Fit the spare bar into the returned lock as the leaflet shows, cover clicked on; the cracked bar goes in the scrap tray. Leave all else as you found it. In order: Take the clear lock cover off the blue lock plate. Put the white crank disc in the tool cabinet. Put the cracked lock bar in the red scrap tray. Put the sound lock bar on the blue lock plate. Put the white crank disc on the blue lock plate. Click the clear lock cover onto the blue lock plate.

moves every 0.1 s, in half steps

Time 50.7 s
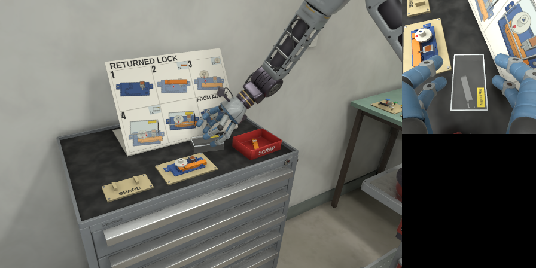C529 R505618468426565483477500597070t518457645i518543645m482543645r482457645e594499446

R492528498t500510487i500490487m500490487r500510487
R495526498t500510490i500490489m500490490r500510490
R499518498t500508494i500490493m500501500r500499500
R499512498i500497497m500502504
R497508499i500498499
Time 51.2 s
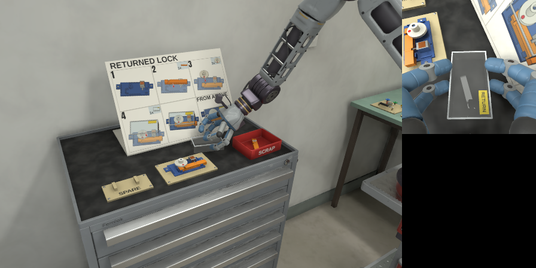C529 R504623467426565483478500597040t518472631i518528631m482537636r482463636e590502448

R496504500t500503499i500497499
R497504499t500496504i500493498m500492497r500508497
R497504499t500507498i500481492m500475485r500525486
R497502499t500504499i500498500m500498500r500503500
R497500499t500513494i500492497m500484497r500516497
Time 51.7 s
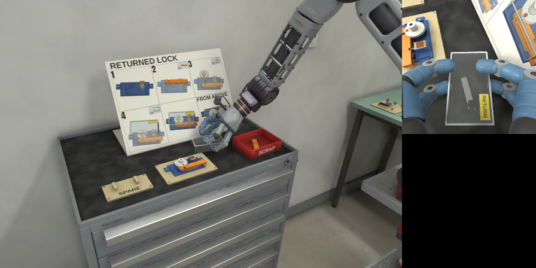C529 R503624467426565483478500597023t518477630i518516627m482535634r482466634e589503448

Rt500515493i500487494m500472492r500528492
Rt500513493i500484490m500469488r500530488
Rt500506497i500490494m500470489r500529489
Rt500499502i500500501m500473491r500525491
Rt500485507i500520510m500490494r500509495
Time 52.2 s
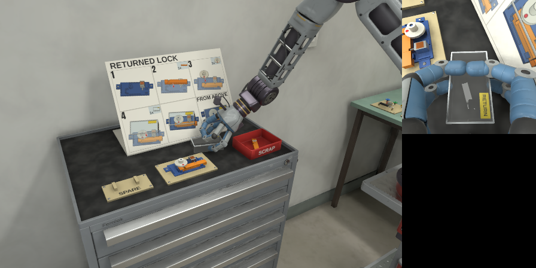C529 R503624467426565483478500597000t518490624i518505621m482534636r482467635e589503448

Rm500489493r500510494
R500498500t500489504m500487492r500512493
R500488500m500485493r500514494
R498476497m500484493r500516494
R491464484500496500500m500482493r500517493
